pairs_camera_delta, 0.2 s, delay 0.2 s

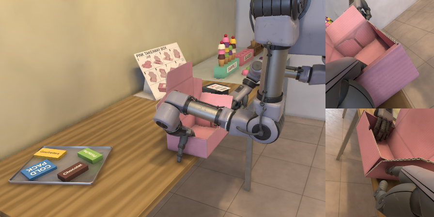R 356 28 1388, 7 92 38, -93 19 -32, 0, tips 33 78 92, 29 137 105, 5 40 64, -11 38 58, -27 36 54. L 93 169 1160, 7 91 40, -52 38 -76, 96, tips 15 12 123, 26 -106 124, 5 -105 125, -16 -107 122, -40 -101 104. Base. Camera 1387, -6 -93 -37

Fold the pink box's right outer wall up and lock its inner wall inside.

R: position x=-1 y=+2 z=+7 rotation rx=-1.1 ry=-2.5 rz=+0.4 thumb thumb_x=+0 thumb_y=+0 thumb_z=+0 index index_x=+1 index_y=+5 index_z=-6 middle middle_x=+0 middle_y=+0 middle_z=+0 ring ring_x=+0 ring_y=+0 ring_z=+0 little little_x=-1 little_y=+0 little_z=+0 | L: position x=+1 y=+11 z=+2 rotation rx=-2.9 ry=-0.8 rz=+0.7 thumb thumb_x=+0 thumb_y=+0 thumb_z=+0 index index_x=+0 index_y=+0 index_z=+0 middle middle_x=+0 middle_y=-3 middle_z=+2 ring ring_x=+0 ring_y=+0 ring_z=+0 little little_x=-1 little_y=-1 little_z=-1 | base forward=+0 left=+0 turn_left=+0.0
